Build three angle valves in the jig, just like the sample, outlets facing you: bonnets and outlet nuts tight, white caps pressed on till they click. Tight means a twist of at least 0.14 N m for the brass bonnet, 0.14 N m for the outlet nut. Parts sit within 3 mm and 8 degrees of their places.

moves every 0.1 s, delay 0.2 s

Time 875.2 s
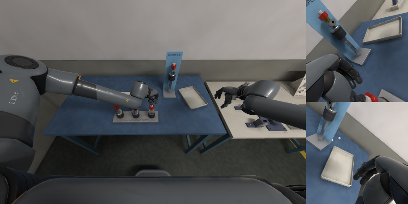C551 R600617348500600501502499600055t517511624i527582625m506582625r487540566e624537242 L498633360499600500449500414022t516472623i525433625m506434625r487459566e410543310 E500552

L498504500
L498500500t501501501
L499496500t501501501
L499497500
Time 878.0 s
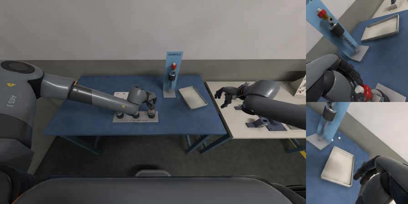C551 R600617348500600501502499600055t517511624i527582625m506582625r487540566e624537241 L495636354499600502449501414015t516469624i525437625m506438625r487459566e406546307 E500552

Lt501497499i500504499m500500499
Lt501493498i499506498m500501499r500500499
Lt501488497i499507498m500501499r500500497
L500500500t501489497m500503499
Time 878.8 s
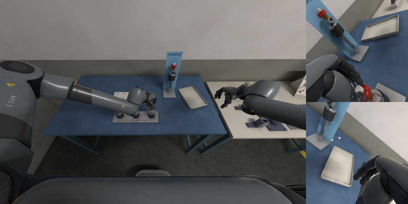C551 R600617347500600501502499600055t517511624i527582625m506582625r487540566e624537241 L495636354499600502449501414012t516467624i525437625m506441624r487459563e406546307 E500552

Lt501489497r500500497
L500498500
Lr500499498
hold
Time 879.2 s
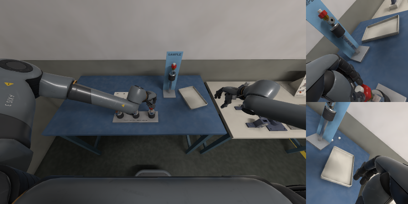C551 R600617347500600501502499600055t517511624i527582625m506582625r487540566e624537241 L495635354499600501449501414012t516467624i525437626m506441624r487459559e406545307 E500552

hold
L500501500r500499499
L500503500
L500504499
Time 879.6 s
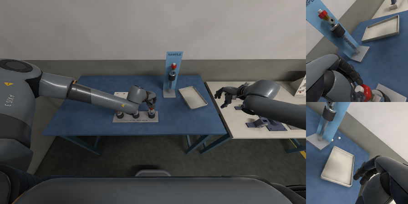C551 R600617347500600501502499600055t517511624i527582625m506582625r487540566e624537241 L495635354499600502449501414012t516467624i525437626m506440624r487458558e406545307 E500552

L500503499
L499502500
L499501500
hold
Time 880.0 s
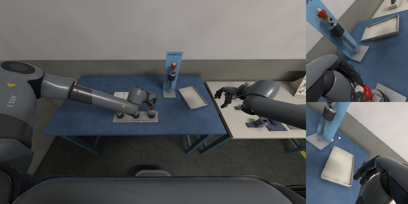C551 R600617347500600501502499600055t517511624i527582625m506582625r487540566e624537241 L495636354499600502449501414012t516467624i525437626m506440624r487458557e406546307 E500552

hold
Lt501491498i499507498
L500500500t501497499i500502499m500498500r500501504
Lt501505500i500497499m500493500r500502508
Lt500508500i501495499m500492500r500500507
Lt500509500i501495499m500493500r500500506
L500499500t500505500r500501503
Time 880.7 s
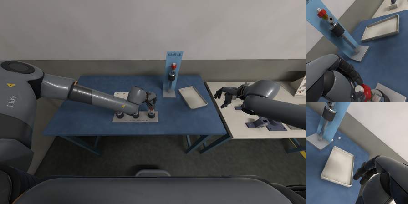C551 R600617348500600501502499600055t517511624i527582625m506582625r487540566e624537241 L495636354499600502449501414014t517468623i525436625m506438624r487459561e406546307 E500552

L500495500t500501500i500499500r500501502
L500490500
L500486500
L500484499
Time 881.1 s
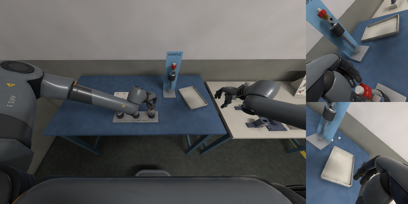C551 R600617347500600501502499600055t517511624i527582625m506582625r487540566e624537241 L495635354499600502449501414028t517475624i525431624m506431624r487460567e406545307 E500552

L500483500e498486498
L500484500e498485498
L500490500e500491499
Le501497500
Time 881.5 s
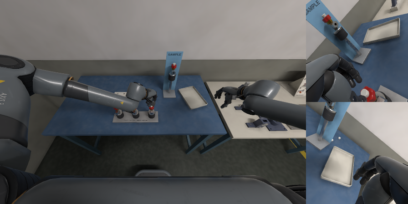C551 R600617347500600501502499600055t517511624i527582625m506582625r487540566e624537241 L495629354499600502449501414027t517475624i525432624m506431624r487460567e405541306 E500552

hold
hold
R505500493500503500500e501506491 L497495500
R511500485500506500500 L493490499500499500500
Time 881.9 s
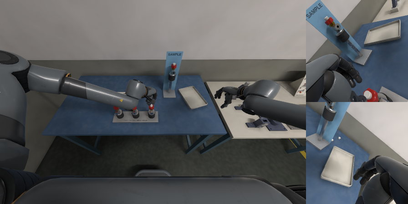C551 R600617347500600501502499600055t517511624i527582625m506582625r487540566e624537241 L495626354499600502449501414027t517475624i525432624m506431624r487460567e405538306 E500552

R519501476500510500500 L482489497500497500500
R525499470500512500500 L471492496500495500500
R530500463500515499500 L464494496500494500500
R532500460500517499500 L462495496500494500500e477492478
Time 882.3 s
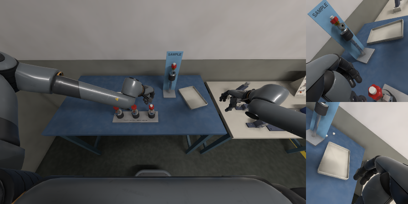C551 R606617340500600501513499599055t517511624i527582625m506582625r487540566e625545232 L489622353499600502452501412027t517475624i525432624m506431624r487460567e402536303 E500552

R530500463500515500500e486525457 L467496497500495500500
R526500469499513500500e485525465 L476497498500497500500
R521501477499510500500e486524475 L487499499499498500500
R515502484499507500500e489519483
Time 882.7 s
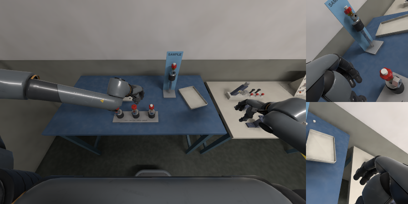C551 R619617323500600501536499593055t517511624i527582625m506582625r487540566e621558211 L475620352500600502459502409027t517475624i525432624m506431624r487460567e392533295 E500552

R508501491499504500500e493513491
hold
hold
hold
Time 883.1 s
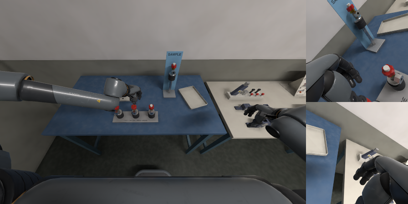C551 R624618316499600501544500590055t517511624i527582625m506582625r487540566e615566203 L472620352500600501460501408027t517475624i525432624m506431624r487460567e390533292 E500552

hold
hold
B502500499
B511500495
B525500490
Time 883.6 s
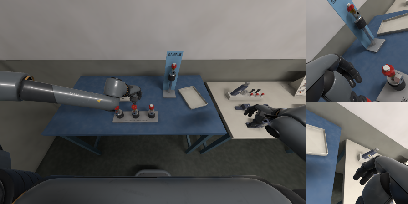C551 R624618317500600500544500590055t517511624i527582625m506582625r487540566e615566203 L473620352499600501460501408027t517475624i525432624m506431624r487460567e390532292 E500552

R500502504 B538500485
B548500482
B555499478
R501501502 L501501503 B559499476
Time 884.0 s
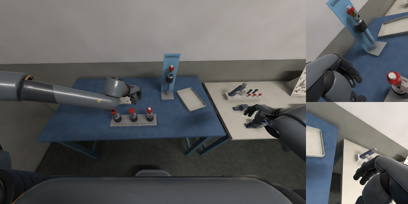C551 R624617317500600501544499590055t517511624i527582625m506582625r487540566e615566205 L473619353500600502460502408027t517475624i525432624m506431624r487460567e390533294 E500552

B558499476
B553499478
L500499498 B544499481
R499499498 B533500487
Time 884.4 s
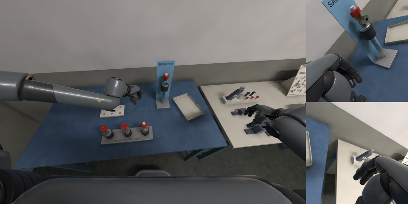C551 R624618316500600500544500590055t517511624i527582625m506582625r487540566e615566202 L473620352500600501460501408027t517475624i525432624m506431624r487460567e390532292 E500552

L499498496 B520500493
B507500499
B500500510
B499500525
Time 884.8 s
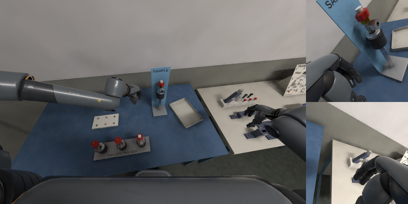C552 R624618316499600500544501590055t517511624i527582625m506582625r487540566e615566201 L473621351499600501460500408027t517475624i525432624m506431624r487460567e390532291 E500552

L499500499 B499500541
R499501504 L498502503 B499500553
R498500505 B500500562
L498500500 B501500568
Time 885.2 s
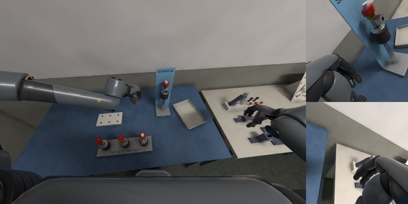C551 R624618317499600501544500590055t517511624i527582625m506582625r487540566e615566204 L472620352499600501460501408027t517475624i525432624m506431624r487460567e389533293 E500552

R499499499 B500500572
B500500572
B500500567
B500500560
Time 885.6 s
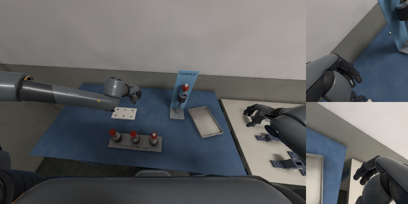C551 R624618317500600500544500590055t517511624i527582625m506582625r487540566e616566203 L472620352499600501460501408027t517475624i525432624m506431624r487460567e390532292 E500552

B500500550
B500500537
R501500498 L501500500 B500500522
hold
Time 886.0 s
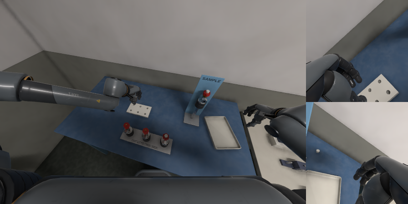C551 R624618317500600500544500590055t517511624i527582625m506582625r487540566e616566203 L472620352500600501460501408027t517475624i525432624m506431624r487460567e390532292 E500552

R502500498 L502499500
L502499500
hold
hold
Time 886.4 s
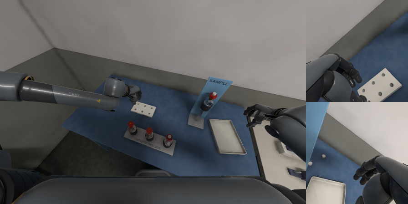C551 R624618317500600500544500590055t517511624i527582625m506582625r487540566e616566203 L472620352500600501460501408027t517475624i525432624m506431624r487460567e390533292 E500552

hold
hold
hold
R499505509500495500500t500503500i500497500m500496500
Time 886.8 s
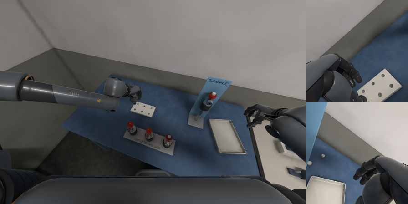C551 R624618317500600500544500590055t517511624i527582625m506582625r487540566e615566203 L473620352499600501460501408027t517475624i525432624m506431624r487460567e390532292 E500552

R497511520500489500500t500509500i500495500m500495500
R494516530500484500500t500510500m500495500
R492520537500480500500t500504500i500495500m500494500
R491524543501476500500t500503500i500495500m500495500
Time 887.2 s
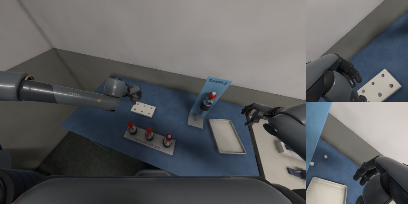C551 R624620321500600500537500593050t517513624i527580625m506579625r487540566e617566207 L473620352499600501460501408027t517475624i525432624m506431624r487460567e390532293 E500552

R491525546501474500500t500500499i500499500m500499500
R493524545501475500500t500507499i500497500m500498499r500500499
R496521544501476500500t499500500i500499500r500500501e499522547
R495522545501476500500t500505499i500496499m500496499r500500499e491542546
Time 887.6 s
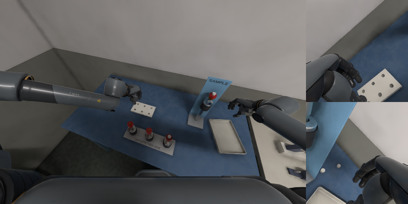C551 R620630339500600499503501600038t517519624i526574625m506574625r487540566e624561227 L473620352499600501460501408027t517475624i525432624m506431624r487460567e390532292 E500552

R490526547501474500500t500499500i500499500m500500501r500500501e484543553
R489526548501473500500m500500501
R489526548501473500500t500498501
R490523543501476499500
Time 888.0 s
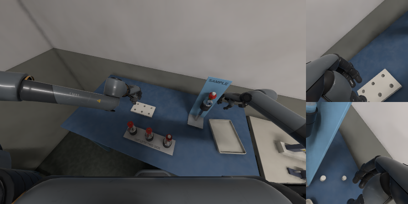C551 R618640358500600499466501594032t517523623i526572624m506572624r487540566e621574250 L473620352499600501460501408027t517475624i525432624m506431624r487460567e390533292 E500552

R492520536501480499500
R495518524501486499500
R497517511501493499500
R501512503500498499500
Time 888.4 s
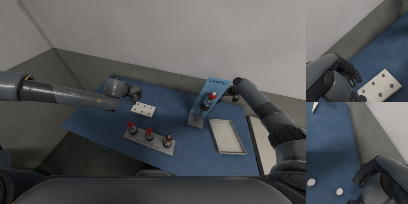C551 R614651377499600499435500576035t517521624i526573625m506572625r487540567e606583278 L473620352499600501460501408027t517475624i525432624m506431624r487460567e390532292 E500552

R502506500
R502501499
hold
R500500501
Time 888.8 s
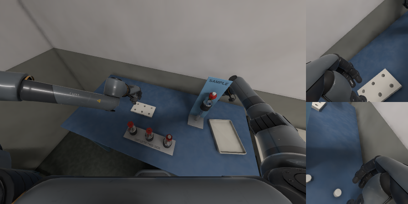C551 R613656380500600499430500571035t517521624i526573625m506572625r487540567e598582288 L473620352499600501460501408027t517475624i525432624m506431624r487460567e390533292 E500552

R498503499
R495507496
R494512494
R492516493
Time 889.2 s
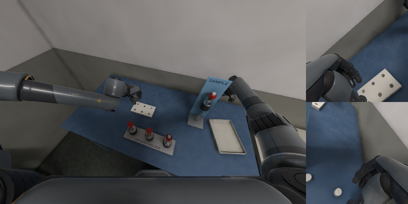C551 R613657380500600500430500571035t517521624i526573625m506572625r487540567e599583287 L473620352499600501460501408027t517475624i525432624m506431624r487460567e390533292 E500552

R493519493
R494519495
R496517497
R498513499
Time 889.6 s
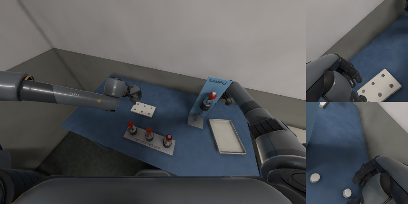C551 R610663377500600499430500571035t517521624i526573625m506572625r487540567e599586285 L473620352499600501460501408027t517475624i525432624m506431624r487460567e390533292 E500552

R500507500
hold
R500503499
R500503499500499500500
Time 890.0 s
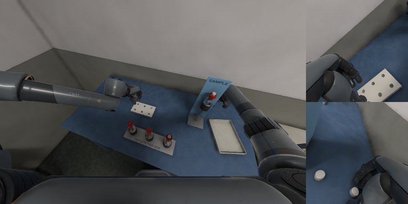C551 R609669377500600500430500571035t517521624i526573625m506572625r487540567e596587287 L473620352500600501460501408027t517475624i525432624m506431624r487460567e390533292 E500552

hold
R500503499500500500500t500502500i500499500m500499500
R500502499t500506500i500495500m500495500
R501501500
